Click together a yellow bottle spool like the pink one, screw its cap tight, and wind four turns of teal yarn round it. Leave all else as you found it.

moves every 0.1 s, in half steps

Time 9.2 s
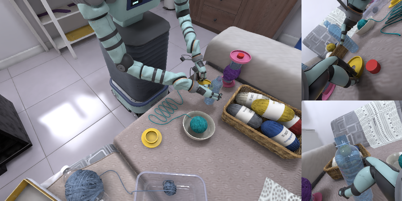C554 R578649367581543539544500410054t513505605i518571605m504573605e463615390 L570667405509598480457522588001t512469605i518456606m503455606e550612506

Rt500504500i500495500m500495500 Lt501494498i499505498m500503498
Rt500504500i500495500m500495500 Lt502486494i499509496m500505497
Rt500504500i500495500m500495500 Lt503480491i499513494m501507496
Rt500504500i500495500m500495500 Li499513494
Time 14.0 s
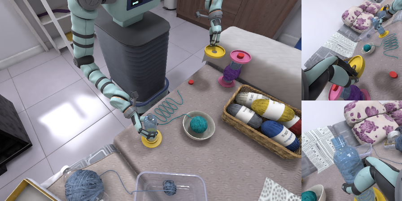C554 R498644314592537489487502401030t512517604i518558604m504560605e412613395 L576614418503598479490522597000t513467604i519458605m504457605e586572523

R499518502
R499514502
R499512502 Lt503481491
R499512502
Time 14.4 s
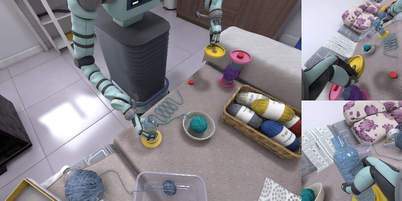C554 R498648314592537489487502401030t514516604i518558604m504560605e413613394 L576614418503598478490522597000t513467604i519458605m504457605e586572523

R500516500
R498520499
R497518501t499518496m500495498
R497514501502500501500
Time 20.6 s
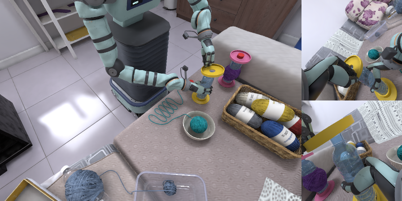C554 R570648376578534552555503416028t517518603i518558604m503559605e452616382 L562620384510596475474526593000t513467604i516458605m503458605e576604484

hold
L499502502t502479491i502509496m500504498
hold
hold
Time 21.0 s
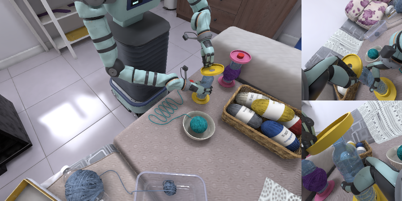C554 R570648376578534552555503416028t517518603i518558604m503559605e452616382 L562621385510596475474527593000t512468604i515458605m504458604e576604485

L500492500
L500484500
L498482499
L497480501t501480491i501511496
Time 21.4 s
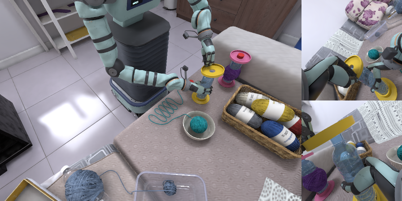C554 R570648376578534552555503416028t517518603i518558604m503559605e452616382 L562619384510596476474526593000t512467604i515457605m504458605e577604484

L497480501
L498480499i501514494
hold
hold
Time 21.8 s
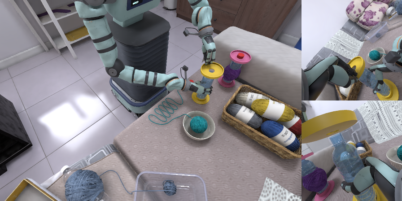C554 R570648376578534552555503416028t517518603i518558604m503559605e452616382 L562616384510596476474526593000t512466604i521459605m504456606e577604482

L499496502i496511495m500509496
hold
Lt505481492i495508496m500511494
Rt501517497m501495498 L503500502495500502500
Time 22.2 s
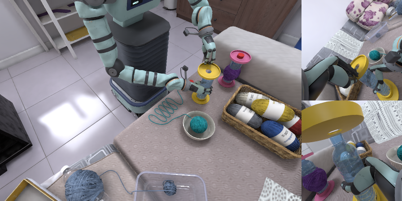C554 R570648376578534552555503416028t517518603i518558604m503559605e452616382 L562616385510596476474526593000t509466603i522461605m503454607e577604483

L506504506487500502500
L506504506486500501500t507481492i495510495
L506502506487500502500
L508504507486500504500
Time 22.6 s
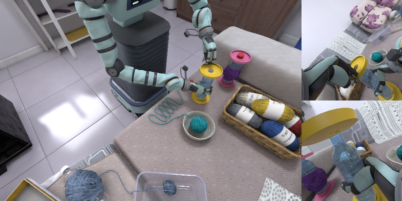C554 R569648376578534552555503416028t516518603i518558604m504559605e452616382 L564617385509594467474534590000t510466604i521459605m503455606e577603489

L506504506485502503500
R499498502500500500500 L503502504
Lt507481491i495512494
hold
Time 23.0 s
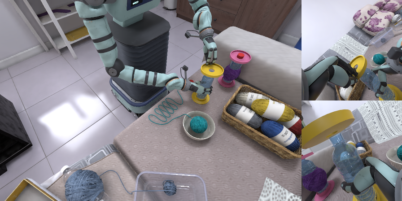C554 R570648376578534552555503416028t516518603i518558604m504559605e452616383 L565618386507592461474540588000t510467604i521459605m503455606e576603493

hold
L493500501498500499500
L489504503
L491506504496500500500t508481491i497512494e494502506
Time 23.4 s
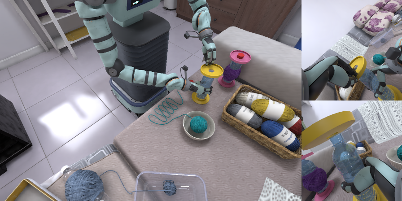C554 R569648376578534552555503416028t516518603i518558604m504559605e452616383 L564619386508591460474541588000t511466603i519459605m503455606e575603494

L495506502496500500500e496500507
L499506502e498500503
L500504500498500499500e498500499
L499502497
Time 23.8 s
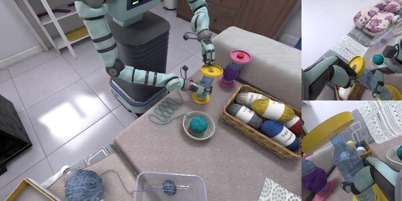C554 R570648376578534552555503416028t516518603i518558604m504559605e452616383 L563620386508590458474543587000t512467603i518458605m503456605e574603495

L498498495i499511495
Rt503517497 L498496495
L500496496502498501500
L500494496511500501500i497512494
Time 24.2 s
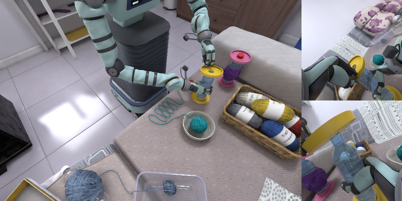C554 R570648376578534552555503416028t517518603i518558604m504559605e452616382 L564620385508590458474542587000t512467603i520459605m503456605e574604494

L498492495518500501500
L497492496518500501500
L498494499515500502500
L500496500509500500500
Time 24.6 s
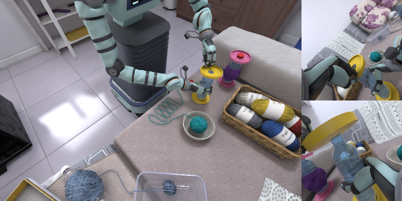C554 R570648376578534552555503416028t517518603i518558604m504559605e452616382 L563620385506595469474531591000t512467603i520459605m503456605e577603488

L500498500
hold
Lt508480491i496512494
hold
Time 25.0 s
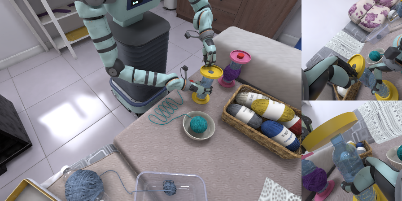C554 R570648376578534552555503416028t517518603i518558604m504559605e452616382 L564620385506595471474530592000t512467604i520459605m503456605e577603488

L498496499
L497496498i495513494
L497494496
hold
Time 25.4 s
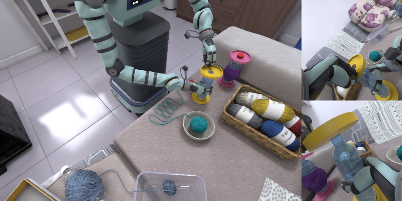C554 R570648376578534552555503416028t517518603i518558604m504559605e452616382 L563619384506595471474530592000t513467604i520459605m503457605e577603487

L498498499
L500502500
L499504502
L499504502i497512494m501509495
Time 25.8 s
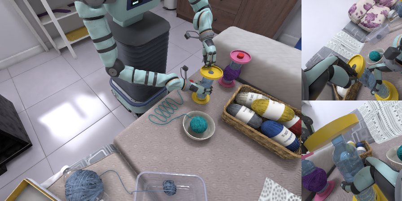C554 R570648376578534552555503416028t517518603i518558604m504559605e452616382 L563620384506595471474530592000t513467604i519459605m503457605e577603487

L499504502
L499504502
L500502500
hold
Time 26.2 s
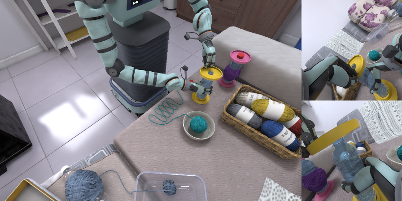C554 R570648376578534552555503416028t517518603i518558604m504559605e452616382 L563621384506595471474530592000t513467604i519459605m503457605e577603488

hold
Lt506484494i497510495m501507496
Lt502495499i499503499m500502499
Lt500501500i501500500m500499500
Lt500501500i502499500
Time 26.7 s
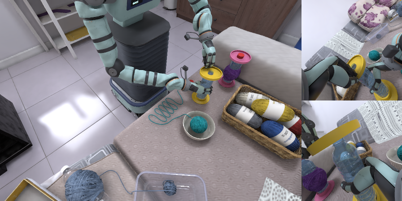C554 R570648376578534552555503416028t517518603i518558604m504559605e452616382 L563621384506595471474530592000t513469604i519458605m504456605e577603488

Lt500501500i501498500m500498500
Lt501502500i500497500m500498500
Lt501505500i500492500m500492500
Lt501512500i500486500m500488500
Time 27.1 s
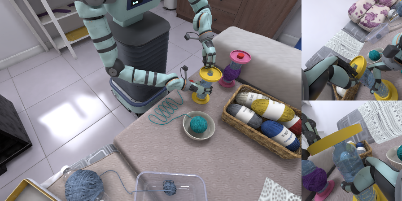C554 R570648376578534552555503416028t517518603i518558604m504559605e452616382 L564621384506595471474530592005t513471604i519455605m504453606e577603488

Lt500510500i499488500
Lt500505500
hold
hold
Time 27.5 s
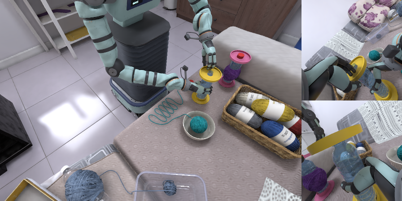C554 R569648376578534552555503416028t517518603i518558604m504559605e452616383 L564621384506595471474530592024t513479604i518443605m504442606e577603488

Li499499500
hold
L499494502
L499480502
L497466501
L497460501
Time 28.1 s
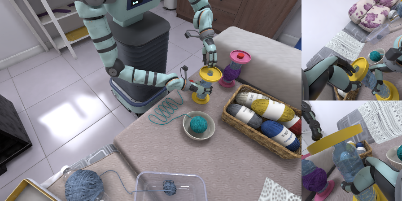C554 R570648376578534552555503416028t517518603i518558604m504559605e452616383 L563618384506595471474530592025t513479604i518442605m504442606e577603487

L498460499
L500474500
hold
hold
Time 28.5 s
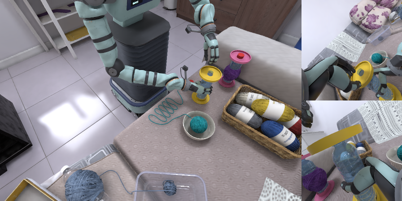C554 R570648376578534552555503416028t517518603i518558604m504559605e452616383 L564613384506595471474530592025t513479604i518442605m504442606e579602485

hold
L496496503501508498500t499506500i500494500m500494500
L496496507504516497500t499511500i500488500m500489500
L495498513506524497500t500514500i500486500m500486500
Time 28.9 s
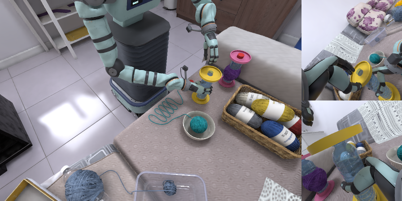C554 R570648376578534552555503416028t517518603i518558604m504559605e452616383 L563613385505596472482528594038t512486604i518435605m504435606e581600485

L494498515506530497500e546454512
L491498516508534498500t500506500e548448509
L491498516509536496500
L493498517509536496500
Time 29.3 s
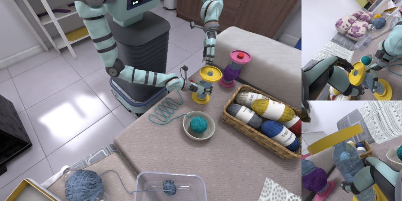C554 R570648376578534552555503416028t517518603i518558604m504559605e452616383 L561613389502597477508523597054t513494604i518428605m504428606e590590488

L493498517508536498500
L491498516508536498500
L491498516508536498500
L494498515508536498500
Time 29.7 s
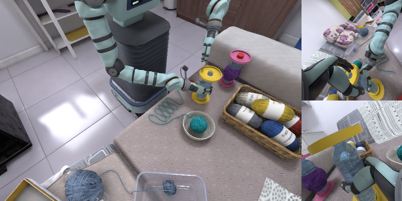C554 R570648376578534552555503416028t517518603i518558604m504559605e452616383 L560613393499599483534516593054t513494604i518428605m504427606e597580488

L494498515509534496500
L491498516509534496500
L491498516508536498500
Rt501517497 L491498516508536498500
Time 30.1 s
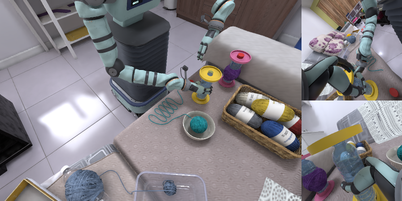C554 R570648376578534552555503416028t517518603i518558604m504559605e452616383 L558613396498599490558510581054t513494604i518428605m504427606e601573486

L491496516509534496500
L491496516509534496500
R498498499 L491500516509536496500
L492504514508534498500
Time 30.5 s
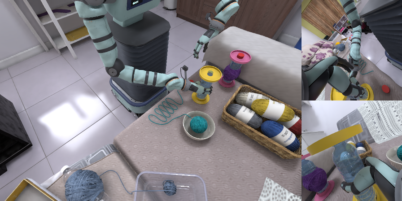C554 R569648376578534552555503416028t516518603i518558604m504559605e452616383 L557614400499600496578503563054t513494604i518428605m504427606e603569482

L492512514506530497500
L494536510505522496500
L494562506504512497500
L496582503503506499500
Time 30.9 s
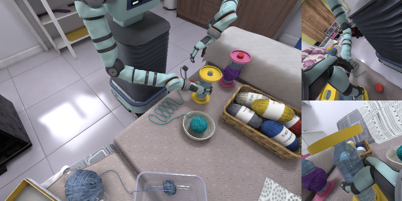C554 R569648376578534552555503416028t516518603i518558604m504559605e452616383 L556625402500600500586500551054t513494604i518428605m504427606e602572480

L497594501
L500598500
L499598502
L499592502
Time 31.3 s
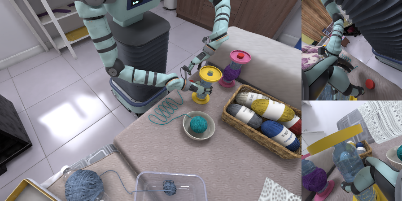C554 R569648376578534552555503416028t516518603i518558604m504559605e452616383 L556647402499600501586500551054t513494604i518428605m504427606e595584479

L497582501
L497558501
L499532502
L500512500
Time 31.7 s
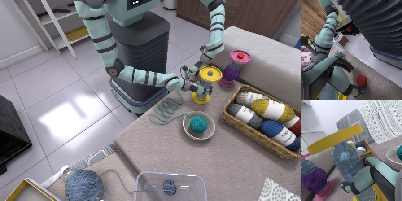C554 R569648376578534552555503416028t516518603i518558604m504559605e452616383 L556659402500600500586500551054t513494604i518428605m504427606e590591479

L500502500
hold
hold
L498516499t500495500i500505500m500505500
L499536497500498500500t500493500i500504500m500502499
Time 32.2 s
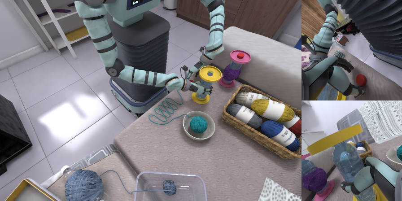C554 R569648376578534552555503416028t516518603i518558604m504559605e452616382 L556660402500600500586500551053t513493604i518428605m504428606e589592478

L499536497t500497500i500502500m500502500
L500524500t500496500i500502500m500502500
L499512502t501490499i500507500m500505500
Lt500498500i500502500m500501500
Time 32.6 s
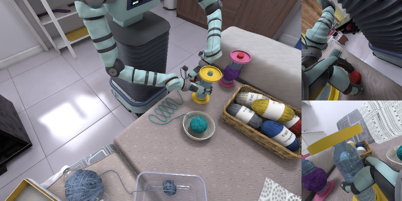C554 R569648376578534552555503416028t516518603i518558604m504559605e452616382 L556667402500600500586500552042t513487604i518433605m504432605e587595477

Lt500502500i500499500m500501500
Li500497500m500499500
Lt500498500i500504500m500503500
Lt500495500i500505500m500505500
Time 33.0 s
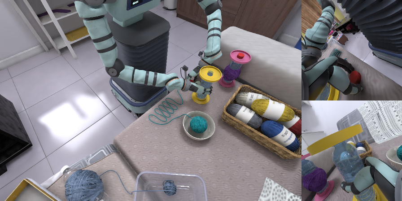C554 R569648376578534552555503416028t516518603i518558604m504559605e452616382 L556667402500600500586500552042t513488604i518433605m504433605e587595478

Li500505500
Lt500496500i500505500m500505500
Lt500496500i500505500m500505500
Lt500496500i500505500m500505500
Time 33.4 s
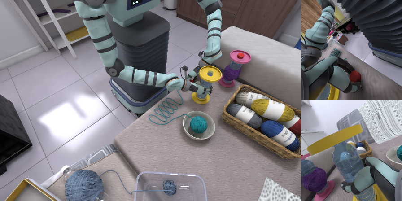C554 R569648376578534552555503416028t516518603i518558604m504559605e452616382 L556667402500600500586500552030t513482604i518440605m504439605e587595478

Lt500496500i500505500m500505500
Lt500501500i500501500m500505500
Rt503517497m499495499 Lm500505500
Lt500494499i500504499m500501499
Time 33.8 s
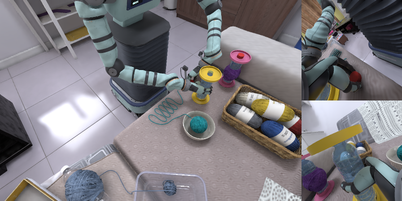C554 R569648376578534552555503416028t516518603i518558604m504559605e452616382 L556667402500600500586500552027t513483605i518442606m504444606e587595478

Lt501485497i500509498m500502499
Lm500501499
Lt501485497i500509498m500503499
Lt501485496i499510497m500504498
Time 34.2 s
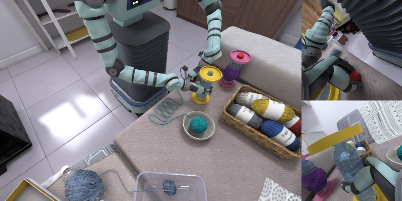C554 R570648376578534552555503416028t517518603i518558604m503559605e452616382 L556667402500600500586500552024t513480604i518443606m504443605e587595478

Lt501484496i499512497m500506498
Lt502484496
L498496499
L498490499
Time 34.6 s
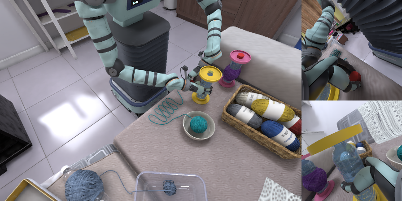C554 R570648376578534552555503416028t517518603i518558604m503559605e452616382 L556667401500600500586500552023t513480605i518443606m503444605e587595477

L499482502t502483495i499512496
L499470502498492499500t502482495
L498460499498484499500i499513496
L498454499500474500500t502481494m500506498
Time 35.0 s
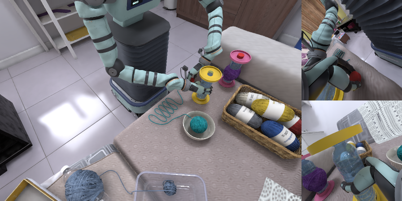C554 R570648376578534552555503416028t517518603i518558604m503559605e452616382 L556661401501600499582500557023t513480605i518443605m503444605e589593480

L499452502502466501500t502479494i499514496e508492527
Rt502517496 L499450502500464500500
L498448499500464500500
L498450499499464502500
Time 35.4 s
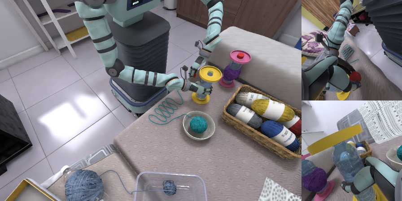C554 R569648376578534552555503416028t517518603i518558604m503559605e452616382 L556651401500600500564500577023t513479605i517443606m503444605e590590486

L497450501499464502500
L499450502500462500500
L500450500500462500500
L498450499500464500500
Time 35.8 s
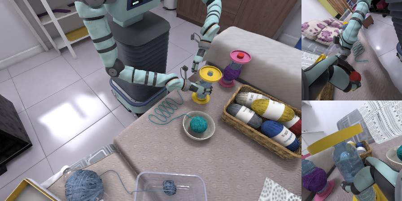C554 R569648376578534552555503416028t517518603i518558604m503559605e452616382 L556640401500600500540500592023t513479605i517443606m503444605e590590491

L497450501500464500500
L497450501500462500500
L497450501500462500500
L497450501500464500500
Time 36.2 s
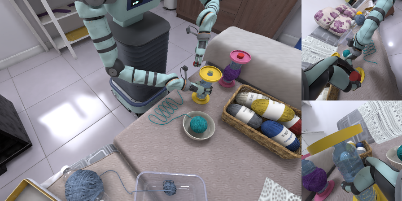C554 R569648376578534552555503416028t517518603i518558604m503559605e452616382 L556629402500600500513501599023t513479605i517443606m503444605e588592492

L498450499500464500500
L498450499501464498500e488518477
Rt501516497m500495498 L498450499501464498500
L499456493500462500500
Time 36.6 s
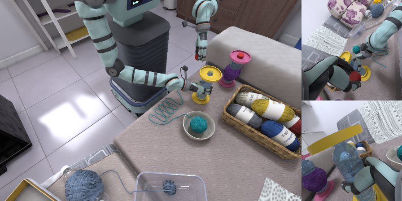C554 R569648376578534552555503416028t517518603i518558604m503559605e452616382 L556619401500600500485500599023t513479605i517443606m503444605e586595488

L503464483500462500500
L506474469502464501500
L509484455501464498500
L513494443501464498500
